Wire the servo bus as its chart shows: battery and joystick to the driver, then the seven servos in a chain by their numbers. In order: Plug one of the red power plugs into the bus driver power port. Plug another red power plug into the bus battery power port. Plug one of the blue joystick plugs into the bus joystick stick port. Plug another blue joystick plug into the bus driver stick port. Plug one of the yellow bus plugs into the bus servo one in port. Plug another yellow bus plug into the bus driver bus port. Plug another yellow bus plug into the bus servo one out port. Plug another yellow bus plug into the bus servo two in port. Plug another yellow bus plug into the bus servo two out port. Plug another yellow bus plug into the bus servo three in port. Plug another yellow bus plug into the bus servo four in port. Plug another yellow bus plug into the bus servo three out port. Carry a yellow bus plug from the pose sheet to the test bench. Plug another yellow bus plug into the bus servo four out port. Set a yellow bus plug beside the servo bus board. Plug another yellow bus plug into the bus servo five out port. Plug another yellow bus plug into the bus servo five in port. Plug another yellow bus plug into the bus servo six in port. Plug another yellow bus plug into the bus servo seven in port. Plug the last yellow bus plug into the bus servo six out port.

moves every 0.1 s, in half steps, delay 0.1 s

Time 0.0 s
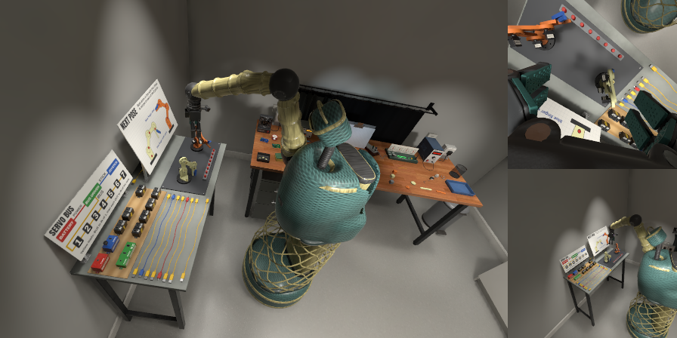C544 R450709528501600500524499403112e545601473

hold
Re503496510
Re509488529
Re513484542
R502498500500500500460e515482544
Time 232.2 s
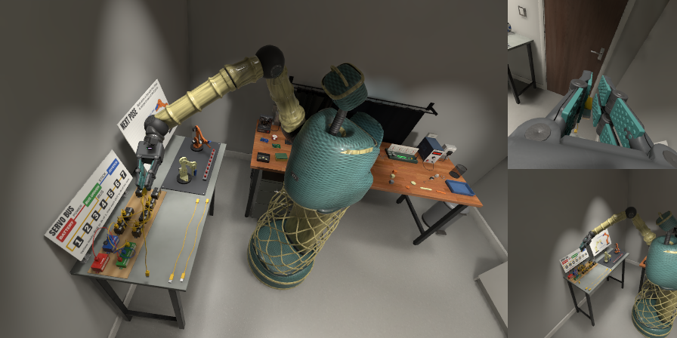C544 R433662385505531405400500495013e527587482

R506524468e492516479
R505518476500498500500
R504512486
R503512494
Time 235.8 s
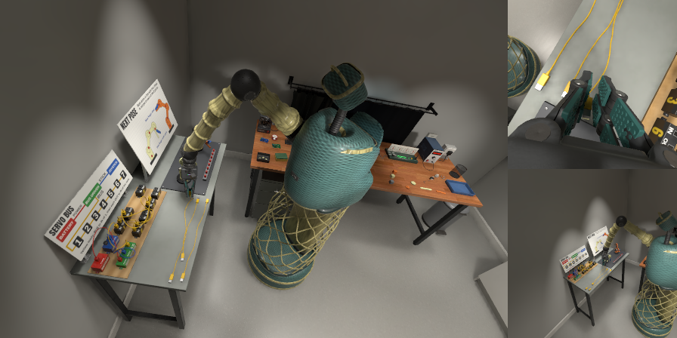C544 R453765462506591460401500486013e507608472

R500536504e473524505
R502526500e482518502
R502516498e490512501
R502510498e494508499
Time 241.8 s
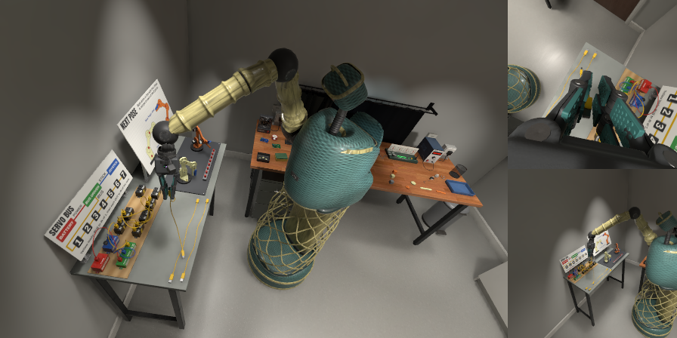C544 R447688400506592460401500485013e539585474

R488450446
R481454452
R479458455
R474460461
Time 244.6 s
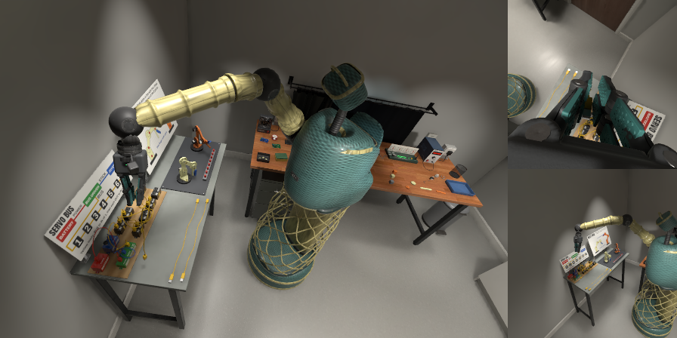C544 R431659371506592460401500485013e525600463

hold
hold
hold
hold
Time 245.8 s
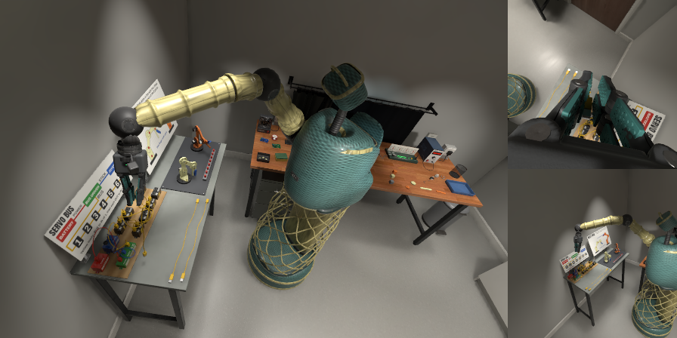C544 R431659371506592460401500485013e525600463

hold
hold
hold
hold
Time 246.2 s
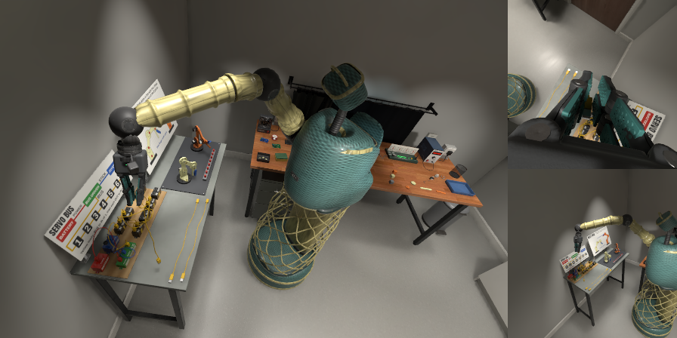C544 R431659371506592460401500485013e525600463

hold
hold
hold
hold
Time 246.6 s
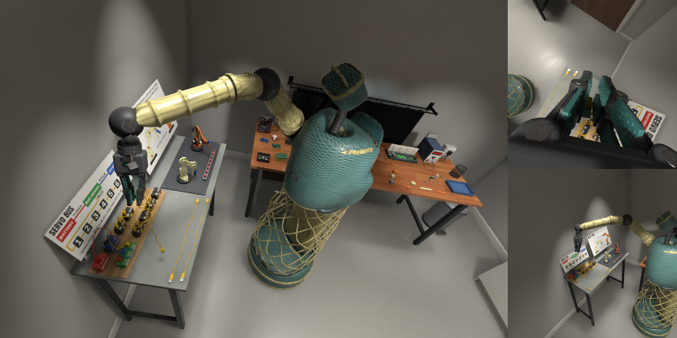C544 R431659371506592460401500485013e525600463

hold
hold
hold
hold
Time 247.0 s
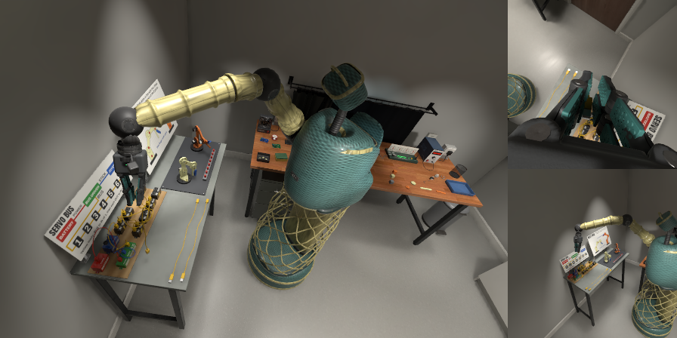C544 R431659371506592460401500485013e525600463

hold
hold
hold
hold
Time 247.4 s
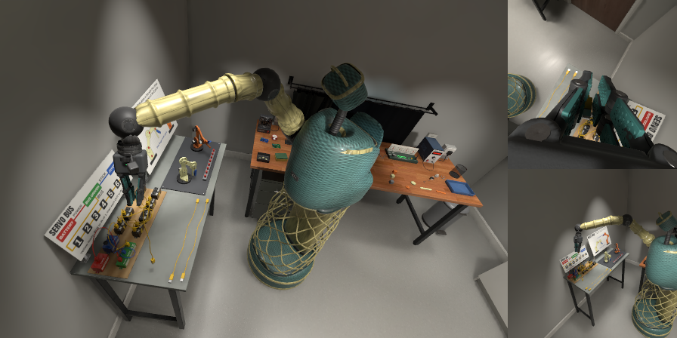C544 R431659371506592460401500485013e525600463

hold
hold
hold
hold
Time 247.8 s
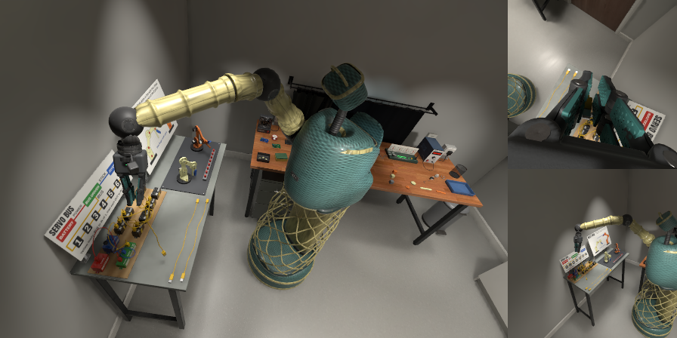C544 R431659371506592460401500485013e525600463

hold
hold
hold
hold
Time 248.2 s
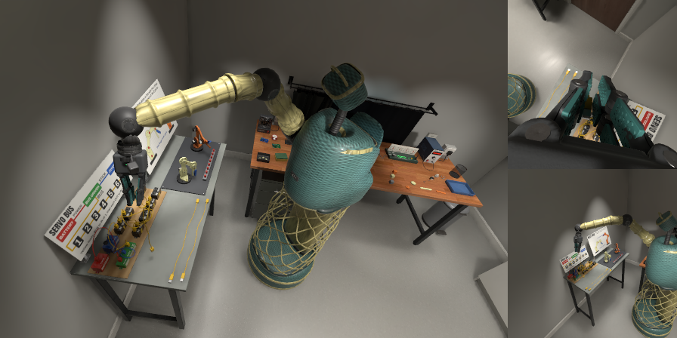C544 R431659371506592460401500485013e525600463

hold
hold
hold
hold
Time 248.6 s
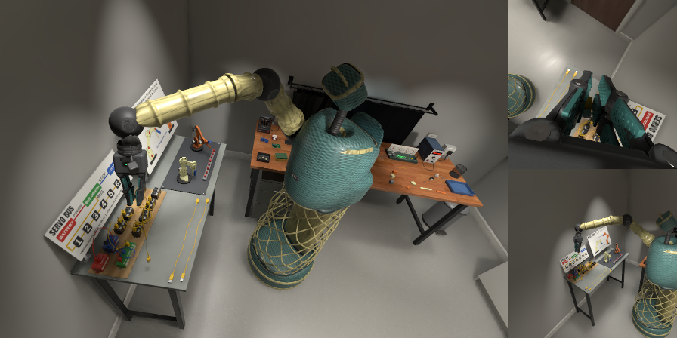C544 R431659371506592460401500485013e525600463

hold
hold
hold
hold
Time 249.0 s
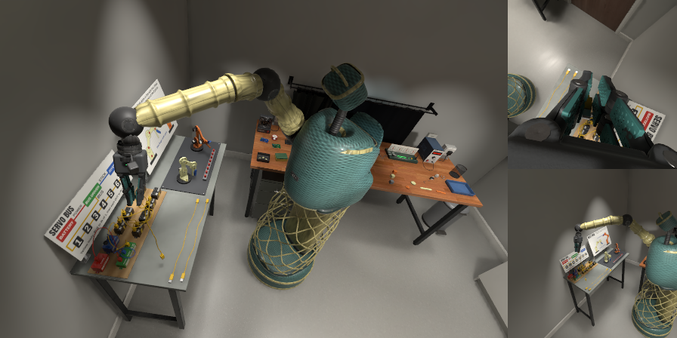C544 R431659371506592460401500485013e525600463

hold
hold
hold
hold
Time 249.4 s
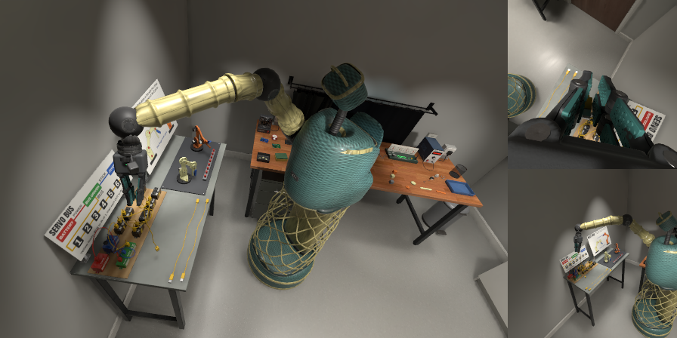C544 R431659371506592460401500485013e525600463

hold
hold
hold
hold
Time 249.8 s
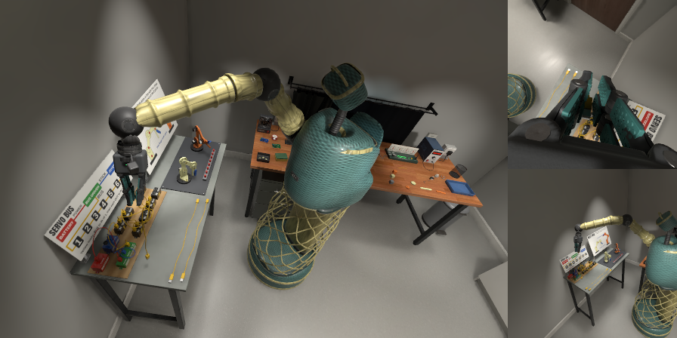C544 R431659371506592460401500485013e525600463

hold
hold
hold
hold
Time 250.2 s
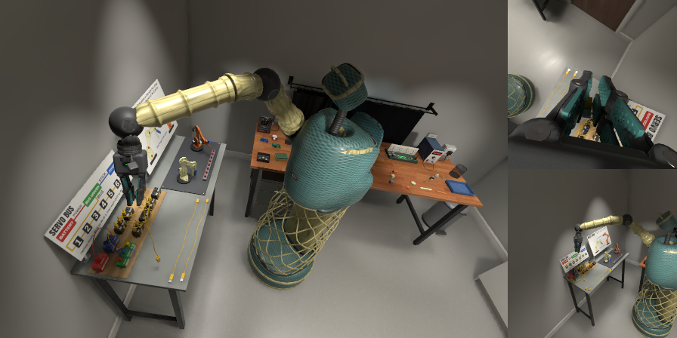C544 R431659371506592460401500485013e525600463

hold
hold
hold
hold
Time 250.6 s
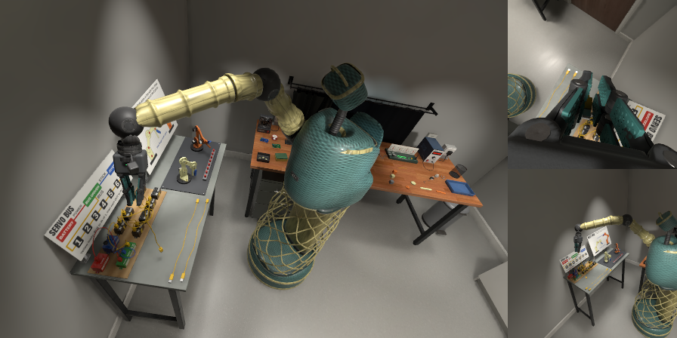C544 R431659371506592460401500485013e525600463

hold
hold
hold
hold
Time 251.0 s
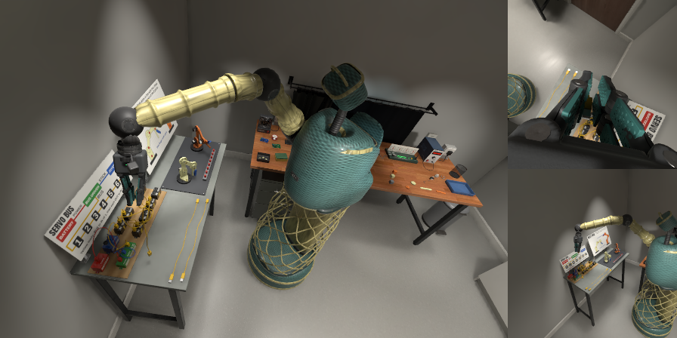C544 R431659371506592460401500485013e525600463

hold
hold
hold
hold
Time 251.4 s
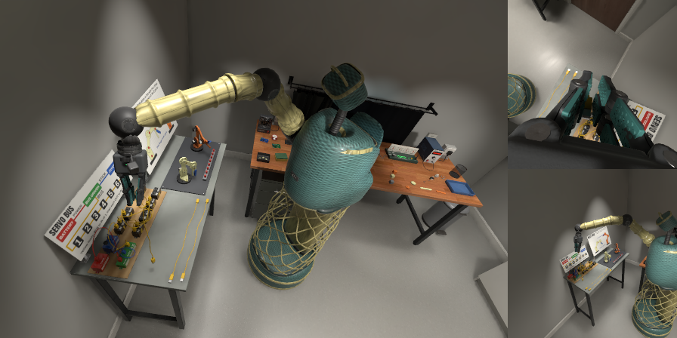C544 R431659371506592460401500485013e525600463

hold
hold
hold
hold
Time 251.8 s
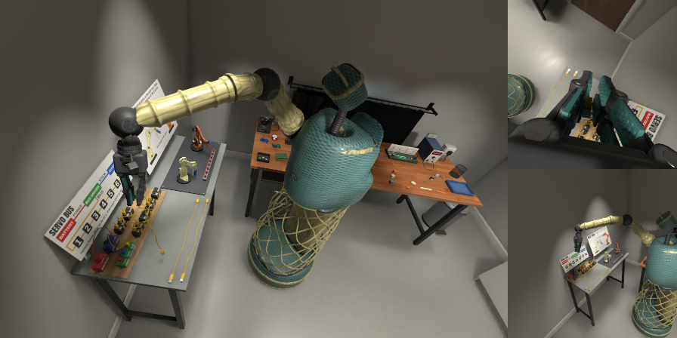C544 R431659371506592460401500485013e525600463

hold
hold
hold
hold
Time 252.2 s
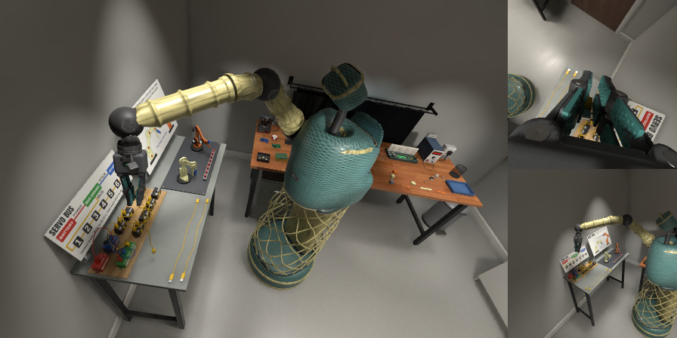C544 R431659371506592460401500485013e525600463

hold
hold
hold
hold
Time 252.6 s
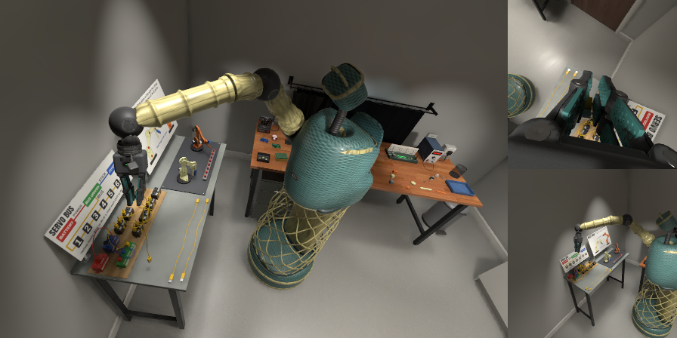C544 R431659371506592460401500485013e525600463

hold
hold
hold
hold
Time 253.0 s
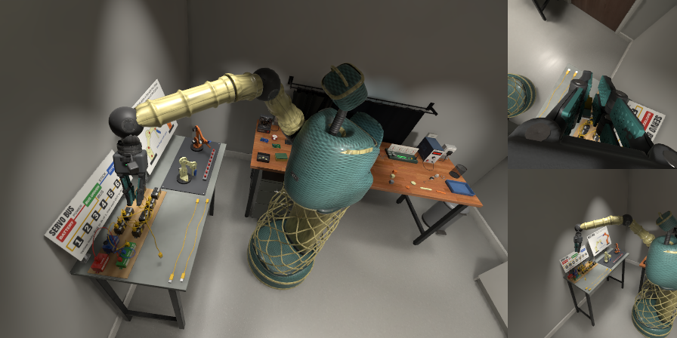C544 R431659371506592460401500485013e525600463

hold
hold
hold
hold
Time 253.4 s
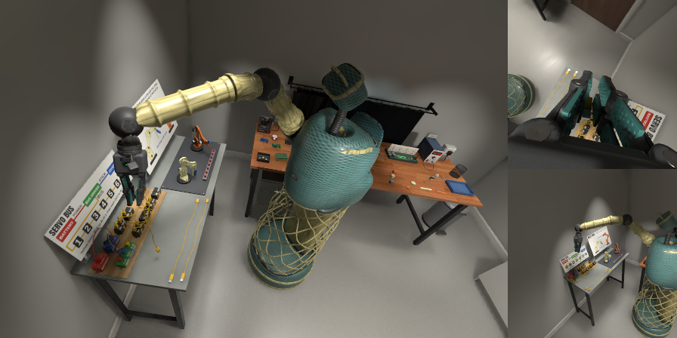C544 R431659371506592460401500485013e525600463

hold
hold
hold
hold
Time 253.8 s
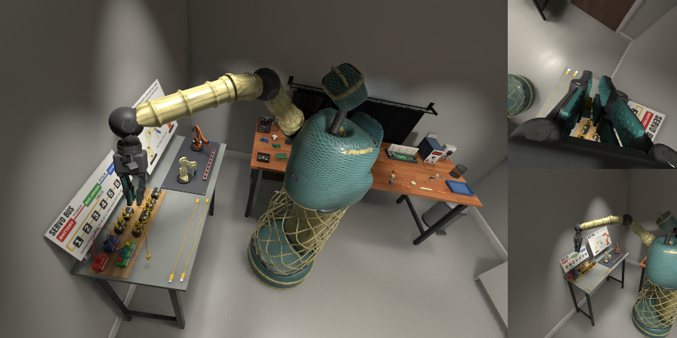C544 R431659371506592460401500485013e525600463

hold
hold
hold
hold
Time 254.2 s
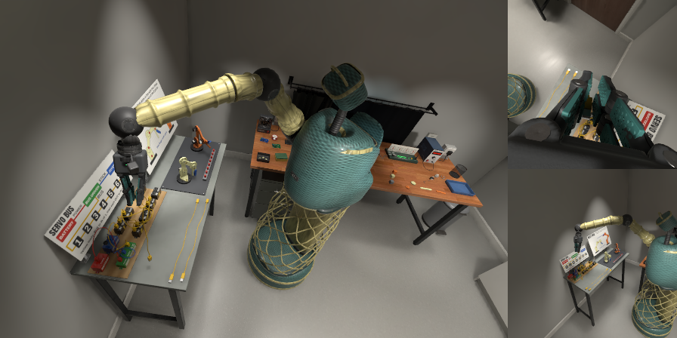C544 R431659371506592460401500485013e525600463

hold
hold
hold
R500500498
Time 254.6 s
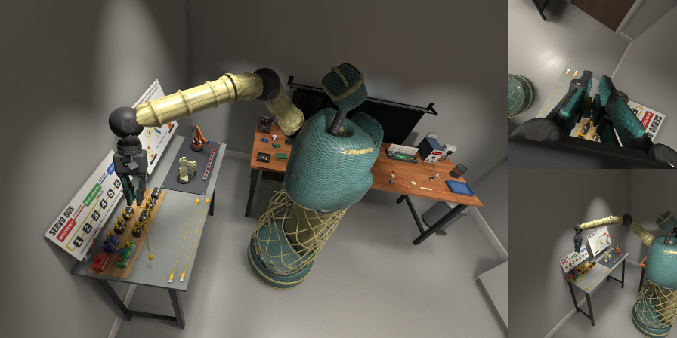C544 R431659371506592460401500485013e525600463

R500502498
R500502498
R500502496
R500504496
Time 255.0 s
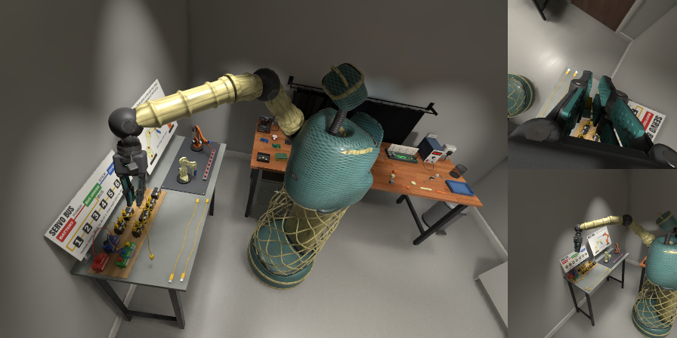C544 R431660371506592460401500485013e525600463

R499506494
R499508494
R499510492
R499510490
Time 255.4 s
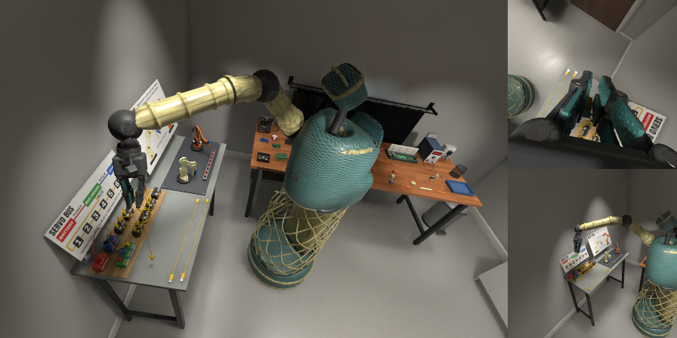C544 R431661370506592460401500485013e525601462

R497510490
R497512490
R497514490
R497514490
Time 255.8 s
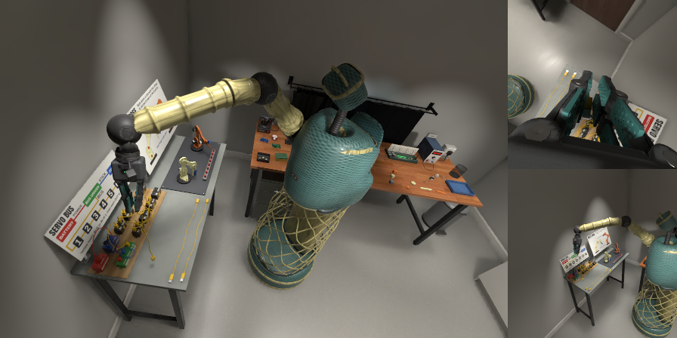C544 R430664368506592460401500485013e523603461

R497512488
R499512490
R499510490
R499508492
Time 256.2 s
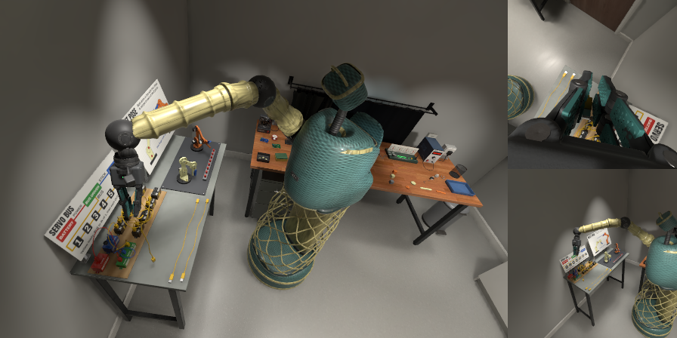C544 R429667365506592460401500485013e522605459

R499508494
R498508496
R498508500
R496510504
